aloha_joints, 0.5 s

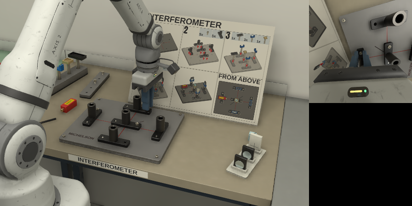R joints 16 33 108 0 39 -94, 551 -144 42, 0 0 -100, -98 22 0, 13. Torso joints 491. Base. Camera -489 -426 670, 84 21 -50, 25 -97 1
[0.285, 0.570, 1.883, 0.001, 0.688, -1.634, 0.12, 0.491, 0.000, 0.000, 0.000]

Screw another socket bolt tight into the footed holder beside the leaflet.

[0.284, 0.582, 1.885, 0.001, 0.675, -2.059, 0.02, 0.491, 0.000, 0.000, 0.000]
